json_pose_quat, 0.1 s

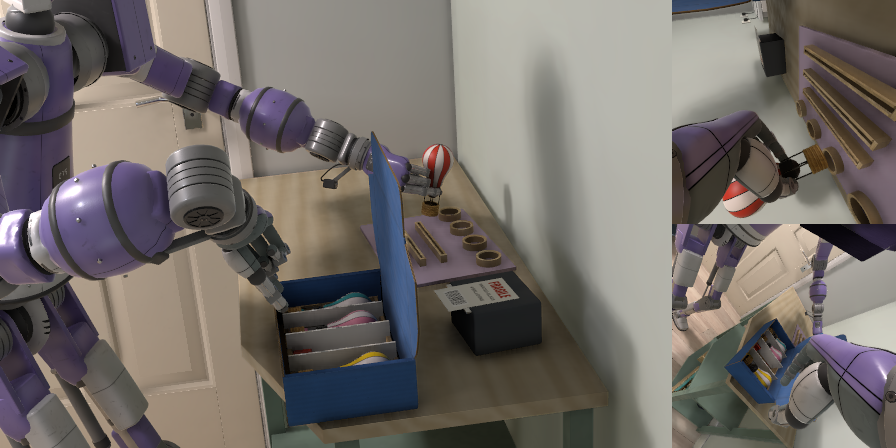R 508 -301 271, 38 17 -91, -41 91 0, 18, tips 15 24 125, 15 70 126, 6 43 74, -10 40 66. L 536 472 103, 74 50 -44, -57 82 -2, 11, tips 15 -28 124, 16 -64 126, 7 -45 63, -10 -42 56. Base. Camera 928 -1326 815, -29 88 -39, 96 28 -9
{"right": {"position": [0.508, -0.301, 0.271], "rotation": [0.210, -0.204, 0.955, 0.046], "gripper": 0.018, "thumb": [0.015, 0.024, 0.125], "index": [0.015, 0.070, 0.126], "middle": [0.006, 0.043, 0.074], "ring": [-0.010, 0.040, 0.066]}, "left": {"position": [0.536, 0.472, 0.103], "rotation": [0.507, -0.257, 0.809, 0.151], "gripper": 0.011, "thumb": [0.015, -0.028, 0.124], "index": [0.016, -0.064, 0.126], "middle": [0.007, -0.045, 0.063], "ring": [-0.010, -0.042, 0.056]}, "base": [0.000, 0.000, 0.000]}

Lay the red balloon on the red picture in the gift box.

{"right": {"position": [0.508, -0.300, 0.271], "gripper": 0.017}, "left": {"position": [0.518, 0.416, 0.102], "rotation": [0.445, -0.291, 0.833, 0.150], "gripper": 0.000, "thumb": [0.017, -0.044, 0.120], "index": [0.018, -0.050, 0.121], "middle": [0.007, -0.045, 0.062]}}
